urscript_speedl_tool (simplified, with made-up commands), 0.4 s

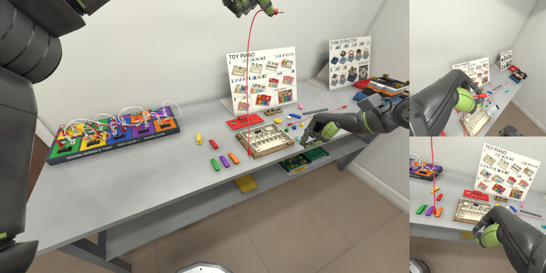R 308 332 337, -36 93 -5, -13 0 99, 0, tips 14 41 123, 18 52 126, 6 44 68, -10 41 60, -22 41 55. L 143 21 456, 77 63 -1, -2 0 -100, 1, tips 15 -35 124, 16 -56 126, 6 -45 65, -10 -42 58, -22 -41 53. Base. Head 6 42. Camera 466, 0 67 74, 100 0 0

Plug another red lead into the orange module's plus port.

right: speedl(in_tool([0.000, 0.000, 0.000, 0.00, 0.00, 0.00]), a=5)
right: rq_move(255)
right: set_thumb([0.000, 0.000, 0.000])
right: set_index([0.000, 0.000, 0.000])
right: set_middle([0.000, 0.000, 0.000])
right: set_ring([0.000, 0.000, 0.000])
right: set_little([0.000, 0.000, 0.000])
left: speedl(in_tool([0.023, 0.051, -0.175, 0.15, 0.01, -0.13]), a=5)
left: rq_move(255)
left: set_thumb([0.000, 0.000, 0.000])
left: set_index([0.000, 0.000, 0.000])
left: set_middle([0.000, 0.000, -0.002])
left: set_ring([0.000, 0.000, 0.000])
left: set_little([0.000, 0.000, 0.000])
set_base([0.000, 0.000, 0.000])
set_head([0.00, 0.00])
